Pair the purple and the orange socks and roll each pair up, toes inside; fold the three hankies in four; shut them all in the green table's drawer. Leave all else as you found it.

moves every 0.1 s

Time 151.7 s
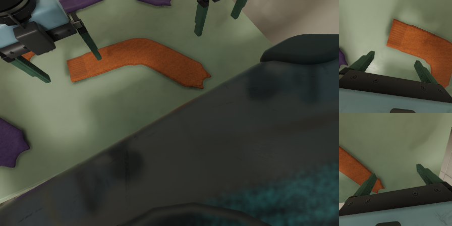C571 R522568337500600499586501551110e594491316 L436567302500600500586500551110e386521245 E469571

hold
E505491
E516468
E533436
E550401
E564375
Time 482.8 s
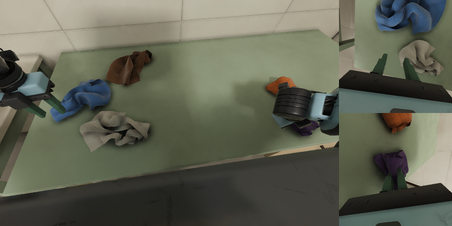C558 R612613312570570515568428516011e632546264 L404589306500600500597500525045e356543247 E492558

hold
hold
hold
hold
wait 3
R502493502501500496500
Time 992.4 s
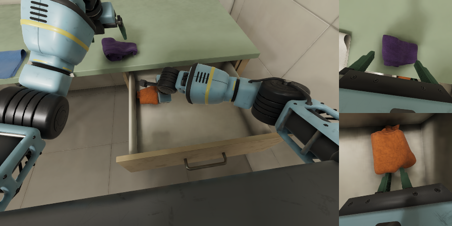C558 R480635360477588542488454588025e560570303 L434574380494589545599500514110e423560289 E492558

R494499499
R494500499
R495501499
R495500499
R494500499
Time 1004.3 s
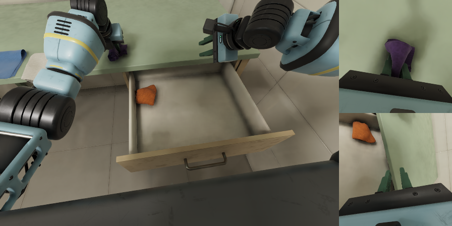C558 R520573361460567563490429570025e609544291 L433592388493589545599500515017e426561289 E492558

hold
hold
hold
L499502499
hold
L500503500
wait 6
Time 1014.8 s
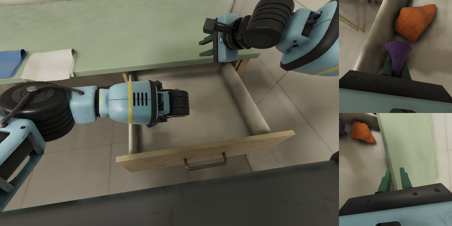C558 R520573361460567563490429570025e609544291 L469627329448579533584542533016e428559289 E492558

L501508500499498503500
L501507501499499503500
L503506501
L505505500
L507504501
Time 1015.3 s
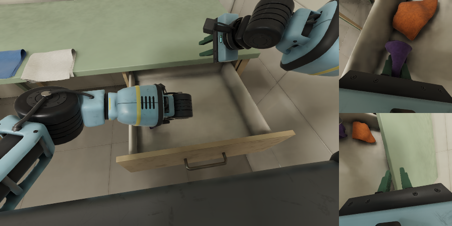C558 R520573361460567563490429570025e609544291 L471630329445577532583545534016e432562288 E492558

L509504501
L511504501
L511504501
L510503501500501498500e508499500
L510503501500502496500
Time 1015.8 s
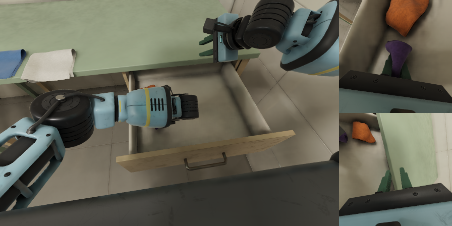C558 R520573361460567563490429570025e609544291 L476633330446578532583544534016e438563288 E492558

L510503502501502495500
L510503502501502495500
L510503501501503495500
L509502501500503495500
L506501500500502497500
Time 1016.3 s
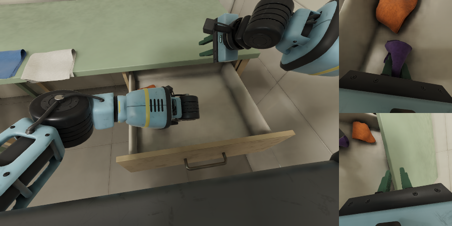C558 R520573361460567563490429570025e609544291 L481634331455582535588536530016e437564288 E492558

hold
hold
hold
L500502501501502495500
L501503501501505490500
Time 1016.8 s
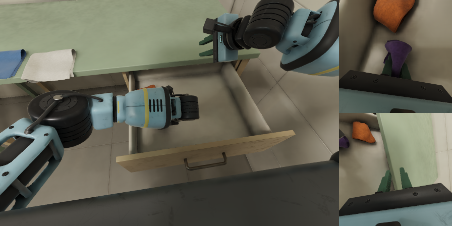C558 R520573361460567563490429570025e609544291 L482634331457583536590533529016e435564288 E492558

L501503500502506487500
L501502500502507487500
L501502500502507488500e473498498
L501502501502506488500
L501503501501506488500
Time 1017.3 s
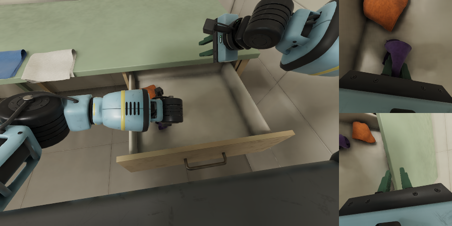C558 R520573361460567563490429570025e609544291 L482635331480588543597512520016e421564287 E492558

L500503500501506489500
L500502500501505489500
L500503500501505490500
L499503500501505490500
L499503500501505490500
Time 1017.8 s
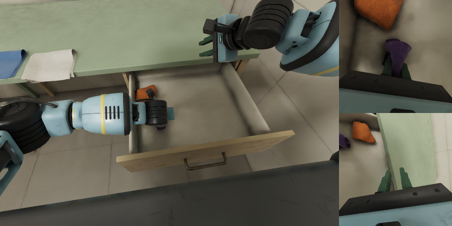C558 R520574361460567563490429570025e609544291 L482636331503589546599491510016e410566284 E492558

hold
L500502500500502497500
L500502501500501499500
hold
hold
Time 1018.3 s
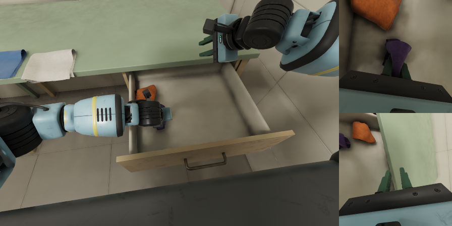C558 R520574361460567563490429570025e609544291 L482636331510588547599486507016e406567283 E492558

L498503500500500500510
L497503500499499501511e500497501
L496502500
L496500501500499501509
L495501500500500502500
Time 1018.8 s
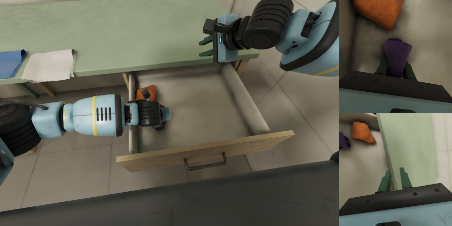C558 R520574361460567563490429570025e609544291 L481637331508588546599487508034e406566283 E492558

L495501500500500502509
L495500499
L495500499500499501510
L496500499499499502500
L496500499499499502503
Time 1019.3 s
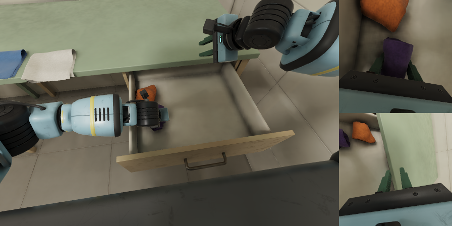C558 R520574361460567563490429570025e609544291 L478637330505589546599490509055e405565283 E492558

L496499500500499502500
L495498500500499502504
L495496499500499502500
L495495499500498503504
L495495499499498503500
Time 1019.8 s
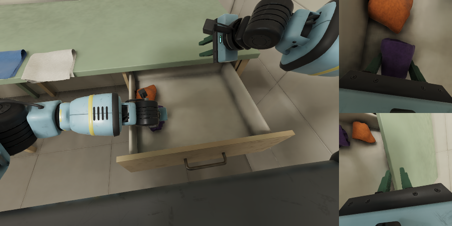C558 R520574361460567563490429570025e609544291 L475635330500589546599494511066e405564283 E492558

L495496499499499503500
L496497499
hold
L500500500
hold
hold
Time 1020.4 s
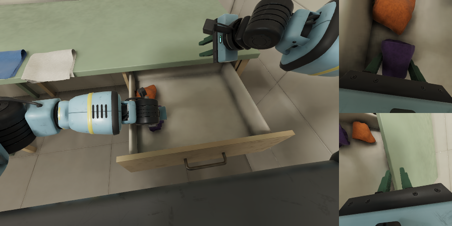C558 R520574361460567563490429570025e609544291 L474634330497589545599497512066e405563283 E492558

L500500500500499501500
L499500500500498504500
L498499499499497507503
L496499499499496508500e513495506
L496499499499495508500e514495506
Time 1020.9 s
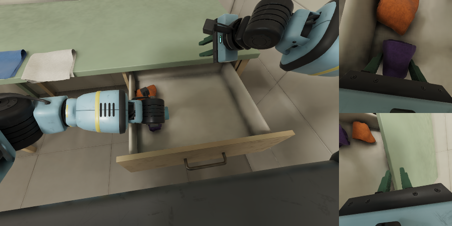C558 R520574361460567563490429570025e609544291 L473634329486589544598507517069e409562285 E492558

L496498500499495508500
L496498499499496508500
L495499499499496508500
L494499499499496507500
L493499499499497507500
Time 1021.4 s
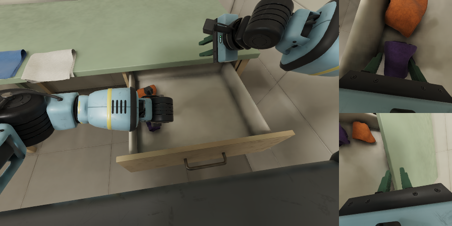C558 R520574361460567563490429570025e609544291 L470633329471587541595520524069e415561287 E492558

L493499499499497506500
L493499499499497506500
L493499499499497505500
L494500499499498505500
L496500500
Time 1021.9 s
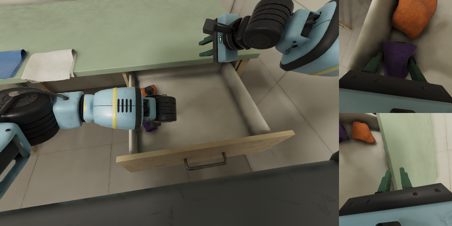C558 R520574361460567563490429570025e609544291 L467632328461584538591530528069e418561288 E492558

L498500500500499501500
hold
hold
L501498500500500500505
L502495499500500500509
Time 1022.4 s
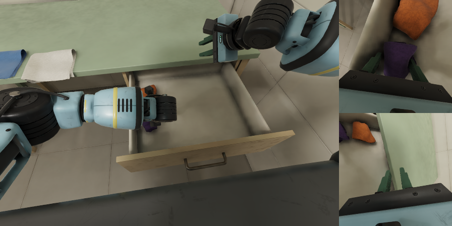C558 R520574361460567563490429570025e609544291 L467632328460584537591530529078e419561288 E492558

L504492498
L504490498500501500500
L505486498501501499500e499490503
L506482497501501498500
L507478496501502497500
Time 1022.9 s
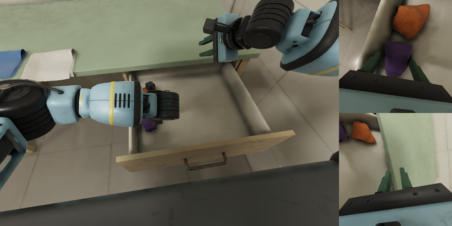C558 R520573361460567563490429570025e609544291 L470624327463584539592528528078e418557289 E492558

L508474496501502496500
L509470494501502496500
L509469494501502497500e498483503
L506480497
L502492499
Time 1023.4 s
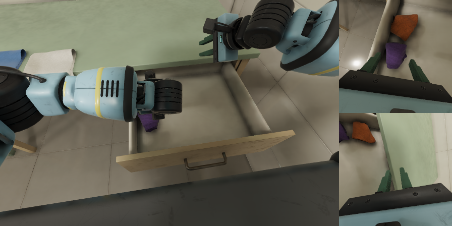C558 R520573361460567563490429570025e609544291 L473611325468585541594523525078e416550290 E492558

hold
hold
R499500499501500501500 L497483501501505500494
R499500499502500501503 L495465502501511499488
R499500498502499501500 L493459503501514499500
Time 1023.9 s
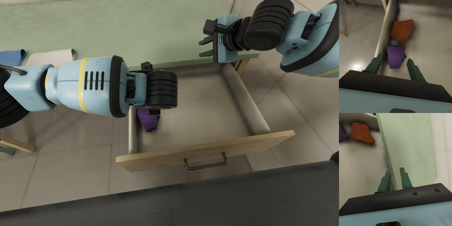C558 R520573361459566564491428569028e610545291 L472601325474585545596522515066e412546289 E492558

R498499498502499501500 L493463503501514500494e480475496
R498500498502499501500 L494468503502514500500e481477495
R497500498502500501500 L495473504502514500500e481481494
R497500498502500501500 L494480504503514502500
R497500498503499501500 L493483505505515505497
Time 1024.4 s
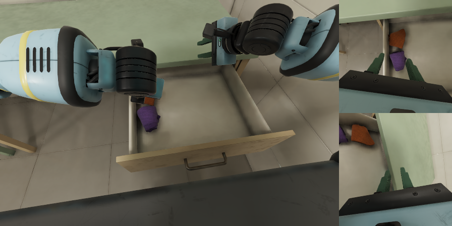C558 R519573360458563565491425566028e610546290 L469587327484583553597523493060e402535287 E492558

R497500498503499501503 L493485505506515506500
R496500498503499501500 L492486506506515506500
R495499497503499501500 L492486506506515506500
R495500497503499501500 L492487506506515507497
R495500497503500501500 L493488506506515507500e484490491
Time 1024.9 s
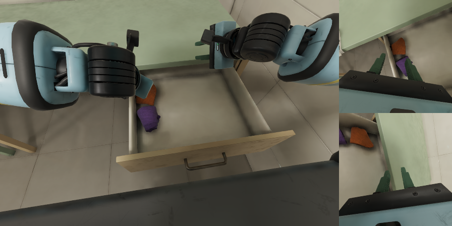C558 R516573358455558568492421561031e611547289 L465579330493574566587537467054e394530283 E492558

R495500497503500501500 L494490506506515506500e483491490
R494500497503499501500 L494491506506515506500e485492490
R494500496503499501503 L494491506506515506497e483494489
R494500496503499501500 L495492506506515506500e484496489
R493500496503499501503 L496494506506515506500e484497489
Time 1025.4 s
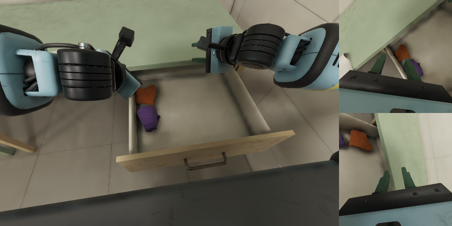C558 R513573356453553571492418556035e610550290 L462575333505566575570551450051e385526277 E492558

R493500496503499501500 L497496506506516506500e486498489
R493500496503499501500 L497498506506515507497e487499490
R492499496504499501500 L497497506508512507500e491500492
R491501496504499502500 L497499506509510508500e494501495
R491502496504499502503 L497500506510510508500e494503495
